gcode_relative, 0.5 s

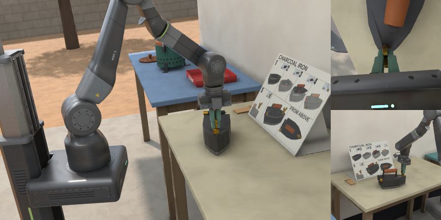R 507 110 914, -1 0 -100, 99 15 -1, 7. Camera 418 -1144 1469, -6 93 -36, 99 3 -10

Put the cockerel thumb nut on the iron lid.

G91 G1 X-0.4 Y0.1 Z-1.7 A0.0 B0.0 C-12.5 S0.2
